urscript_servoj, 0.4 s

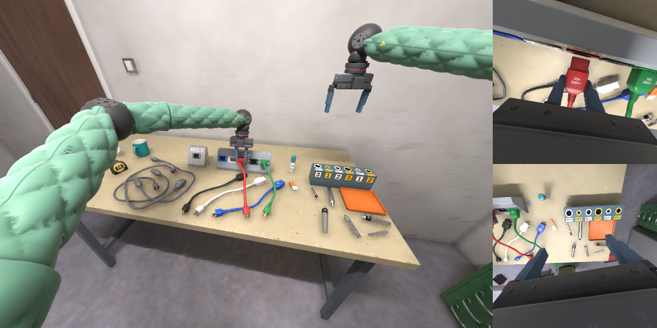R joints 123 51 -107 92 -70 98 -141, 800 -363 373, 0 0 -100, 0 -100 0, 110. L joints 101 19 -110 74 -65 89 -140, 877 36 92, -26 4 -96, -17 -98 1, 34. Torso joints 562. Camera 154 -2 541, 84 1 -55, 1 -100 0
servoj([2.1465, 0.8974, -1.8651, 1.6054, -1.2219, 1.7180, -2.4605]) # right
rq_move(0) # right
servoj([1.7611, 0.3386, -1.9132, 1.2897, -1.1423, 1.5522, -2.4456]) # left
rq_move(176) # left
set_torso([0.562])

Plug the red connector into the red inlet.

servoj([1.7520, 0.3258, -1.9119, 1.2600, -1.1442, 1.5570, -2.4610]) # left
rq_move(199) # left
